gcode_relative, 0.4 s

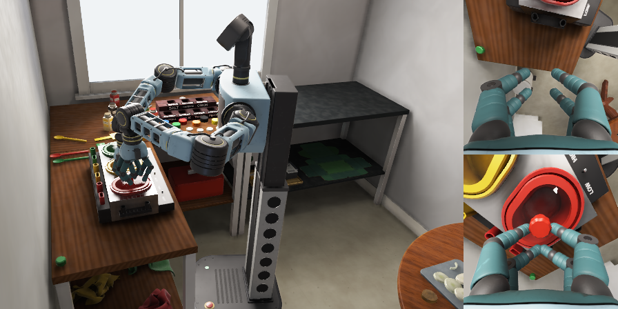R 474 98 157, 1 2 -100, -90 43 0, 24, tips 18 -20 130, 19 19 130, -19 5 125, -19 -4 125. L 418 281 277, -1 0 -100, -90 -43 1, 31, tips 18 23 131, 19 -24 131, -19 -23 131, -19 23 131. Base. Camera 258 1417 1013, -12 -86 -49, -99 10 6

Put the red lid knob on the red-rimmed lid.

T1 G91 G1 X7.0 Y-13.0 Z-1.0 A0.5 B-0.1 C-43.2 S8.7
T2 G91 G1 X0.0 Y0.0 Z0.0 A0.0 B0.0 C0.0 S31.0
